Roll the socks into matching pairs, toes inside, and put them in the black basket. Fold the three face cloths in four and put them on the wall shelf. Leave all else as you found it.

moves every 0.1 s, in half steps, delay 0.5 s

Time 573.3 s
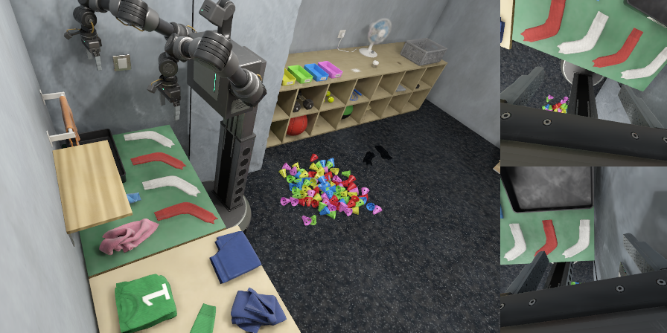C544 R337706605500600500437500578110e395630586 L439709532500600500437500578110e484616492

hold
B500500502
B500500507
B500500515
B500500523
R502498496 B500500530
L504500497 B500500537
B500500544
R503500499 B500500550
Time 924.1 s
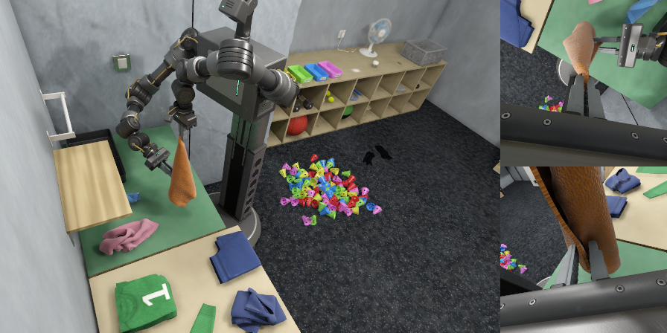C544 R450770498580542458453500412016e391731589 L459715498499600500426500567003e502609468

R499500493
hold
hold
hold
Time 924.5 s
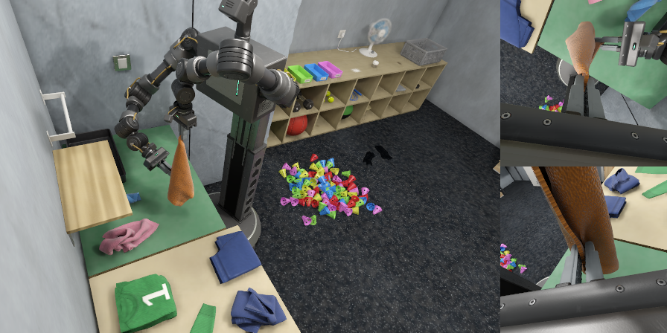C544 R449770498580542458453500412007e390730588 L459715498499600500426500567003e502609468

hold
hold
hold
hold
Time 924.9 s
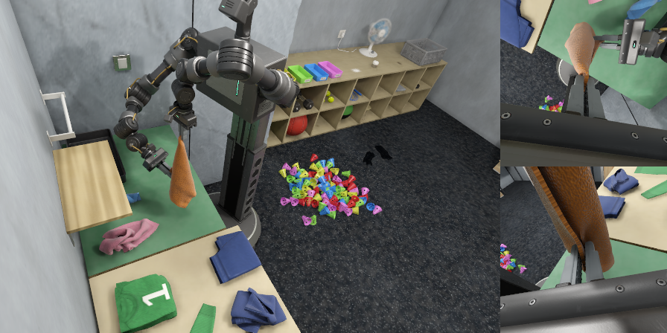C544 R449770497580542458453500412007e391730587 L459715498499600500426500567003e502609468

hold
hold
hold
hold
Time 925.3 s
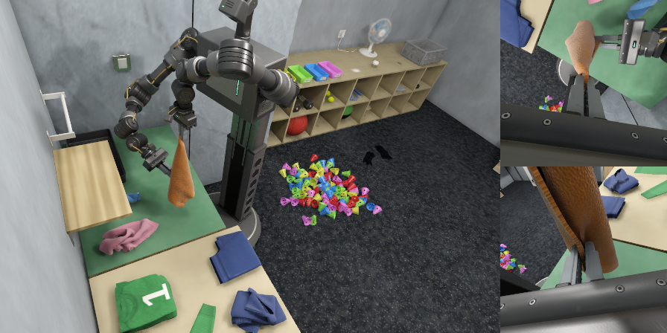C544 R449770497580542458453500412007e391730587 L459715498499600500426500567003e502609468

hold
hold
hold
hold
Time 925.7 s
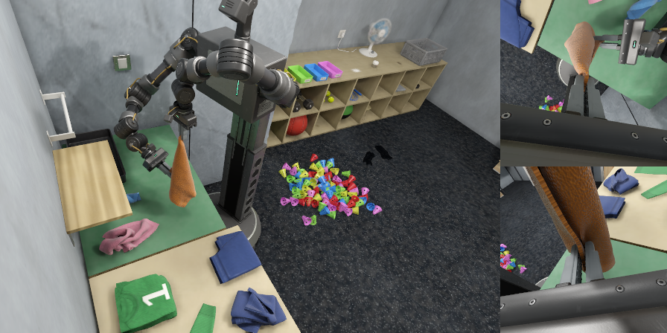C544 R449770497580542458453500412007e391730587 L459715498499600500426500567003e502609468

hold
R500500500500500500517
hold
hold
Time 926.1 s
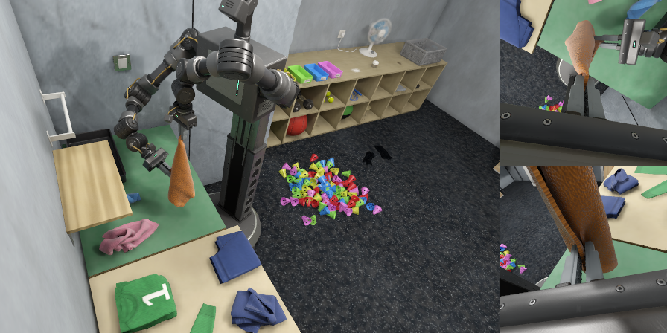C544 R449770497580542458453500412007e391730587 L459715498499600500426500567003e502609468

hold
hold
hold
hold
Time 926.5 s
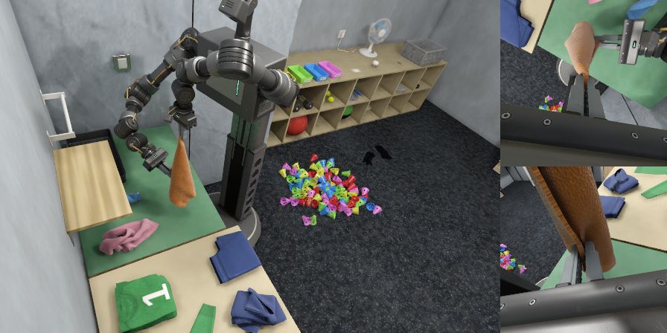C544 R449770497580542458453500412007e391730587 L459715498499600500426500567003e502609468

hold
hold
hold
hold
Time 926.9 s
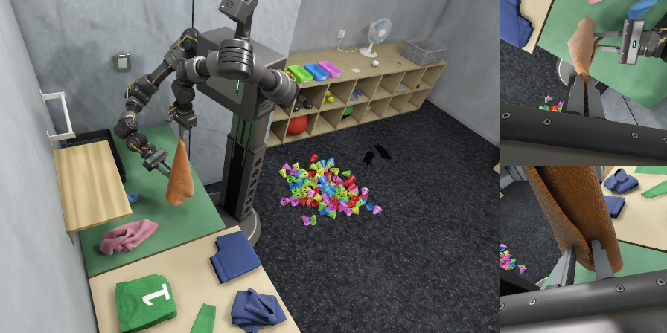C544 R449770497580542458453500412024e391730587 L459715498499600500426500567003e502609468

hold
hold
hold
hold
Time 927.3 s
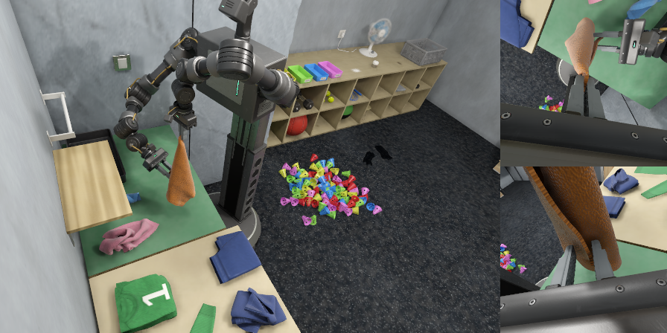C544 R449770497580542458453500412024e391730587 L459715498499600500426500567003e502609468

hold
hold
hold
hold
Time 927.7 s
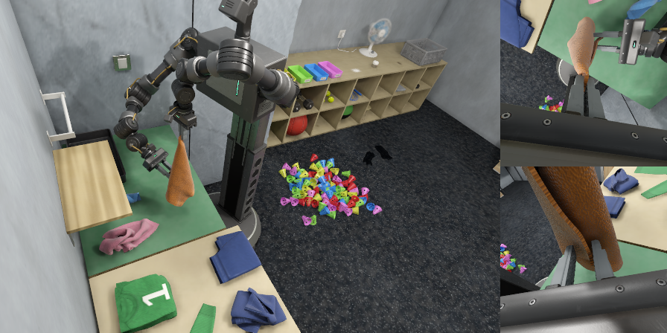C544 R449770497580542458453500412024e391730587 L459715498499600500426500567003e502609468

hold
hold
hold
hold
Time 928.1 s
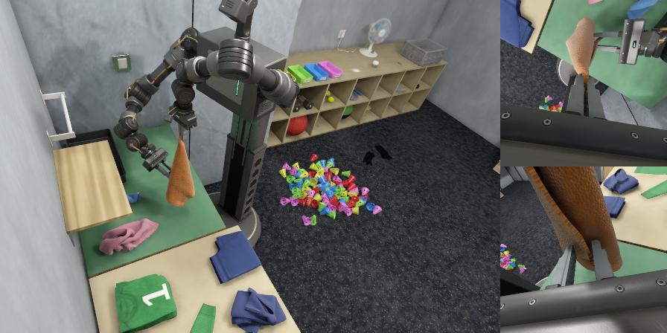C544 R449770497580542458453500412024e391730587 L459715498499600500426500567003e502609468

hold
hold
hold
hold
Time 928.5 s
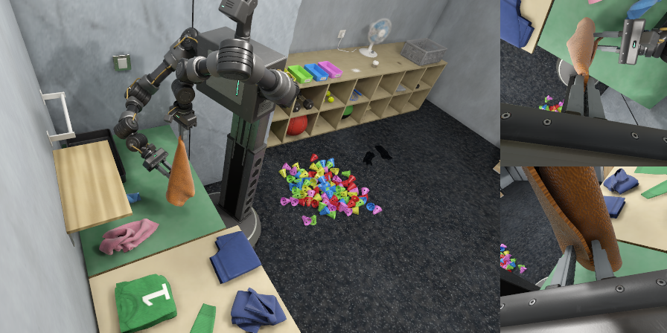C544 R449770497580542458453500412024e391730587 L459715498499600500426500567003e502609468

hold
hold
hold
hold
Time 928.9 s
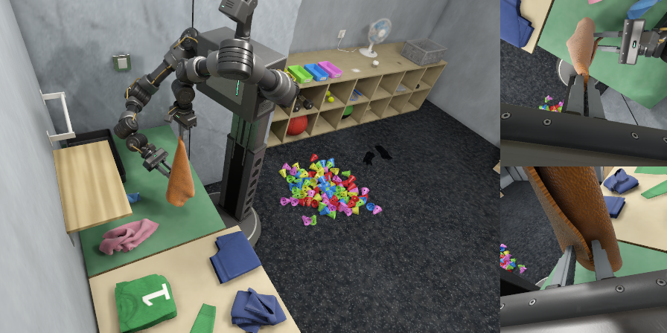C544 R449770497580542458453500412024e391730587 L459715498499600500426500567003e502609468

hold
hold
hold
hold
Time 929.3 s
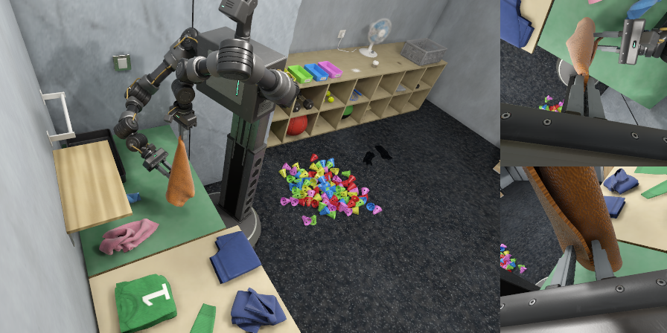C544 R449770497580542458453500412024e391730587 L459715498499600500426500567003e502609468

hold
hold
hold
hold
hold
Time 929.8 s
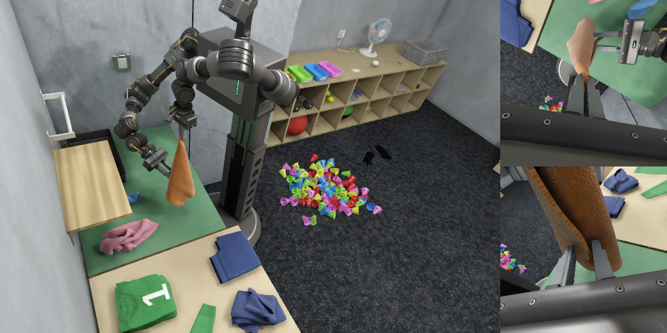C544 R449770497580542458453500412024e391730587 L459715498499600500426500567003e502609468

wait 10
R500498504500500500516
R499496511
R500496515500500500519
R498496519
R498496519
R500494515
R500496509
hold
hold
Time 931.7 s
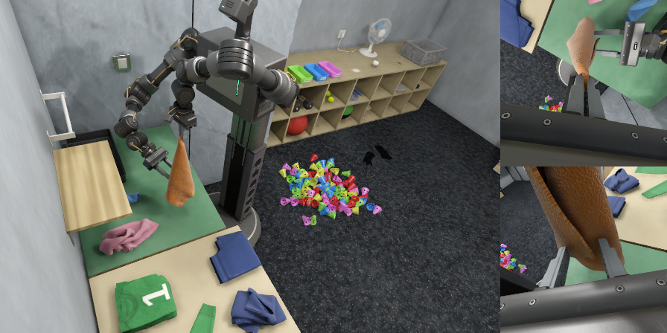C544 R449770498580542458453500412044e390730589 L459715498499600500426500567003e502609468

hold
hold
hold
hold
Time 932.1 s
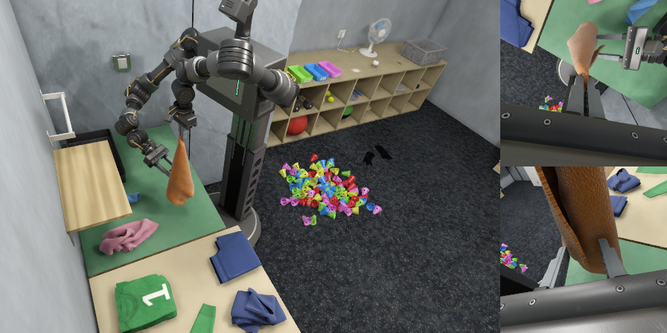C544 R449769501580542458453500412044e389730592 L459715498499600500426500567003e502609468

hold
hold
hold
hold
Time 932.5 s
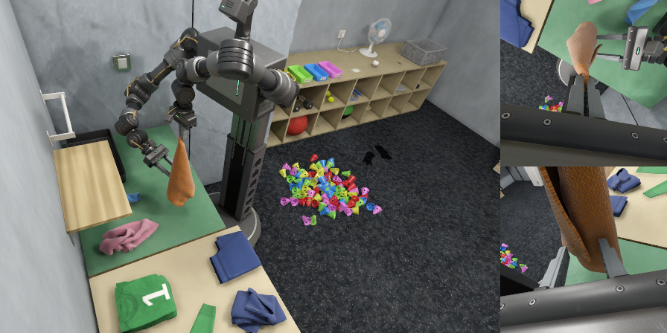C544 R449769501580542458453500412044e389730592 L459715498499600500426500567003e502609468

hold
hold
hold
hold
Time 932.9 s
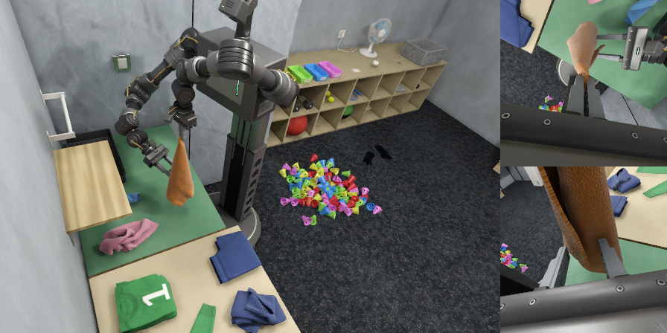C544 R449769501580542458453500412044e389730592 L459715498499600500426500567003e502609468

hold
hold
hold
hold
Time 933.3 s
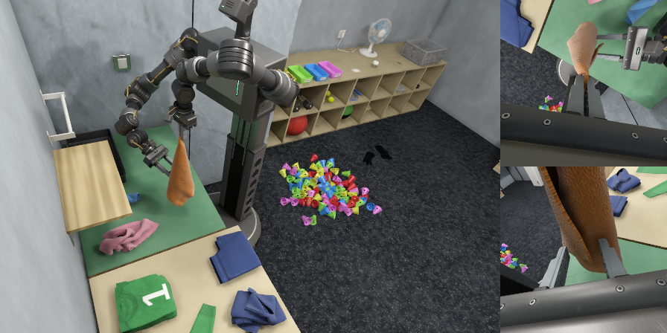C544 R449769501580542458453500412044e389730592 L459715498499600500426500567003e502609468

R499500502500500500497
R496500503
R491500505500500500487
R492500503
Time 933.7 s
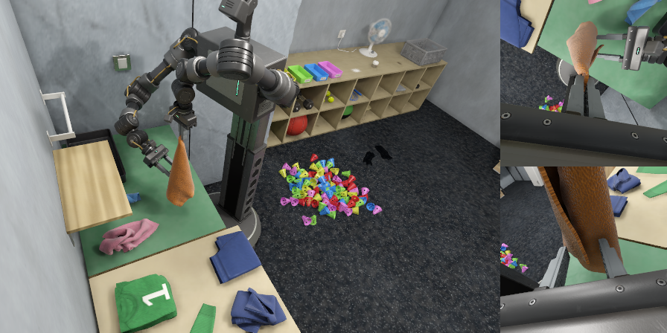C544 R449769501580542458453500412044e389730592 L459715498499600500426500567003e502609468

R495502502
hold
hold
R501500498500500500486
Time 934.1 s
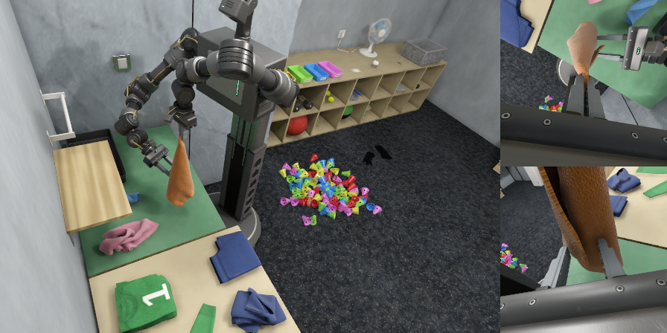C544 R449769501580542458453500412041e389730592 L459715498499600500426500567003e502609468

hold
hold
hold
R499500502500500500493
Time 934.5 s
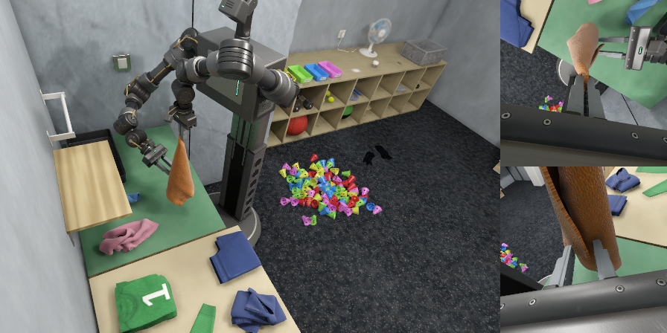C544 R447769502580542458453500412028e389730592 L459715498499600500426500567003e502609468

R500500500500500500493
R500500500500500500495
hold
hold
